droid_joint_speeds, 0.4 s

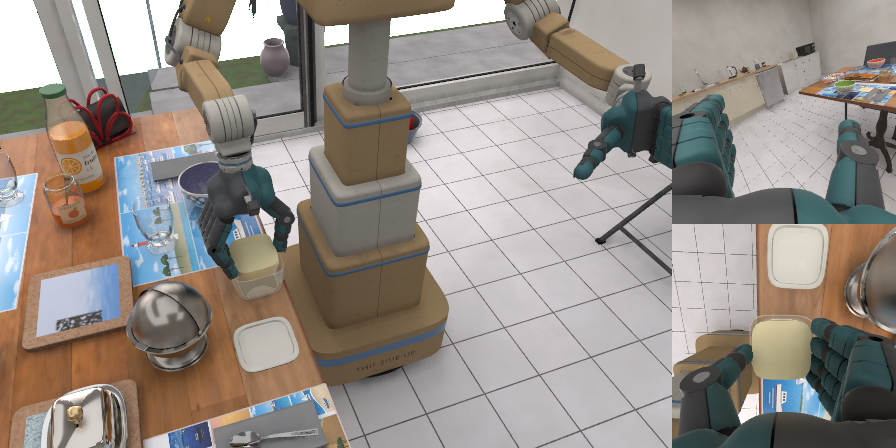R joints -4 29 102 -151 86 -87, 401 -402 842, 17 1 -99, 3 -100 0, 79, tips 0 -57 180, 43 48 183, 14 48 183, -14 48 183, -43 48 183. L joints 4 25 83 112 -37 -13, 620 265 1025, 82 -57 -8, -57 -79 -24, 156, tips 0 97 180, 43 -93 183, 14 -93 183, -14 -93 183, -43 -93 183. Torso joints 665. Camera 1179 -508 1576, -71 26 -66, 34 94 0

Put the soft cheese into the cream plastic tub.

[0.00, 0.00, 0.00, 0.00, 0.00, 0.00, 0.47, 0.000, -0.041, 0.001, 0.000, 0.020, 0.001, 0.000, 0.020, 0.001, 0.000, 0.020, 0.001, 0.000, 0.025, 0.003, 0.00, 0.00, 0.00, 0.00, 0.00, 0.00, 0.00, 0.000, 0.000, 0.000, 0.000, 0.000, 0.000, 0.000, 0.000, 0.000, 0.000, 0.000, 0.000, 0.000, 0.000, 0.000, 0.000]
